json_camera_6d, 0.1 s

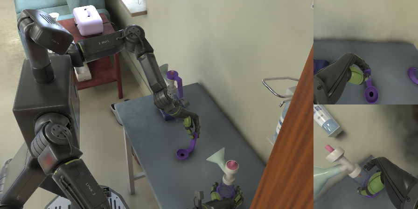R 263 312 1191, 29 -43 86, 95 19 -23, 65, tips 15 7 125, 24 87 126, 6 87 126, -10 40 66, -21 39 60. L 160 132 1353, 24 96 16, -74 29 -61, 2, tips 15 -38 124, 24 -53 126, 6 -55 125, -9 -40 60, -21 -40 55. Base. Camera 1095, 0 -74 -68
{"right": {"position": [0.263, 0.312, 1.191], "rotation": [0.066, -0.883, -0.464, 0.954, 0.192, -0.231], "gripper": 0.065, "thumb": [0.015, 0.007, 0.125], "index": [0.024, 0.087, 0.126], "middle": [0.006, 0.087, 0.126], "ring": [-0.010, 0.040, 0.066], "little": [-0.021, 0.039, 0.060]}, "left": {"position": [0.160, 0.132, 1.353], "rotation": [0.626, -0.028, -0.780, -0.742, 0.285, -0.606], "gripper": 0.002, "thumb": [0.015, -0.038, 0.124], "index": [0.024, -0.053, 0.126], "middle": [0.006, -0.055, 0.125], "ring": [-0.009, -0.040, 0.060], "little": [-0.021, -0.040, 0.055]}, "base": [0.000, 0.000, 0.000]}

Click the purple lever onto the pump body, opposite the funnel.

{"right": {"position": [0.253, 0.322, 1.166], "rotation": [0.037, -0.880, -0.473, 0.953, 0.173, -0.248], "gripper": 0.066, "thumb": [0.015, 0.006, 0.125], "index": [0.024, 0.087, 0.126], "middle": [0.006, 0.087, 0.126], "ring": [-0.010, 0.040, 0.066], "little": [-0.021, 0.039, 0.060]}, "left": {"position": [0.161, 0.107, 1.329], "rotation": [0.643, -0.048, -0.765, -0.730, 0.264, -0.630], "gripper": 0.000, "thumb": [0.018, -0.059, 0.115], "index": [0.021, -0.042, 0.121], "middle": [0.005, -0.045, 0.120], "ring": [-0.010, -0.041, 0.057], "little": [-0.021, -0.040, 0.053]}, "base": [0.000, 0.000, -0.001]}
